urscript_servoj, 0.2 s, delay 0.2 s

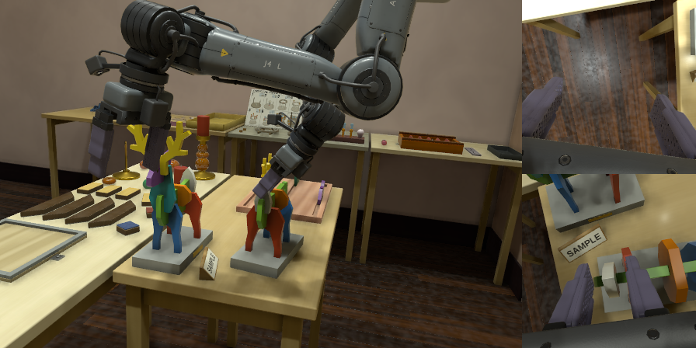R joints 35 4 -114 88 7 -89 -67, 271 74 175, 58 -8 -81, -14 -99 0, 36. L joints 1 4 11 105 58 -97 92, 424 400 284, 22 1 -98, -33 -94 -8, 94. Torso joints 737. Base. Camera 77 986 452, 21 -94 -25, -97 -23 6
servoj([0.6118, 0.0633, -1.9844, 1.5383, 0.1235, -1.5569, -1.1643]) # right
rq_move(156) # right
servoj([0.0138, 0.0693, 0.1934, 1.8281, 1.0120, -1.6882, 1.6141]) # left
rq_move(0) # left
set_torso([0.737])
set_base([0.000, 0.000, 0.0000])

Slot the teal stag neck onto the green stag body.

servoj([0.6364, 0.0998, -1.9439, 1.6694, 0.1043, -1.6467, -1.1839]) # right
servoj([0.0138, 0.0685, 0.1935, 1.8278, 1.0121, -1.6877, 1.6138]) # left
set_base([0.000, 0.000, 0.0001])
